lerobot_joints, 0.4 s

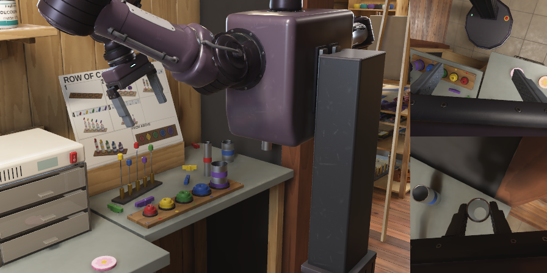R joints 100 87 -117 120 -79 -42 7, 388 -483 171, 25 -50 -83, -89 -45 -1, 34. L joints 154 63 -130 133 -77 52 160, 296 198 370, -26 -27 -93, -8 96 -26, 110. Torso joints 878. Base. Camera -532 1008 654, 60 -75 -29, -78 -63 -1
{"right_j1.pos": 99.7, "right_j2.pos": 87.0, "right_j3.pos": -116.7, "right_j4.pos": 120.5, "right_j5.pos": -78.8, "right_j6.pos": -41.9, "right_j7.pos": 7.4, "right_grip.pos": 31, "left_j1.pos": 154.0, "left_j2.pos": 63.4, "left_j3.pos": -130.0, "left_j4.pos": 133.1, "left_j5.pos": -77.3, "left_j6.pos": 51.9, "left_j7.pos": 160.2, "left_grip.pos": 100, "t1.pos": 878.0, "forward.pos": 0.0, "left.pos": 0.0, "turn_left.pos": 0.0}

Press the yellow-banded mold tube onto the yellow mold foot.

{"right_j1.pos": 114.3, "right_j2.pos": 82.6, "right_j3.pos": -127.9, "right_j4.pos": 126.4, "right_j5.pos": -84.1, "right_j6.pos": -39.1, "right_j7.pos": 12.5, "right_grip.pos": 22, "left_j1.pos": 154.3, "left_j2.pos": 63.3, "left_j3.pos": -130.1, "left_j4.pos": 133.0, "left_j5.pos": -77.4, "left_j6.pos": 52.1, "left_j7.pos": 160.2, "left_grip.pos": 100, "t1.pos": 876.7, "forward.pos": 0.0, "left.pos": 0.1, "turn_left.pos": 0.0}
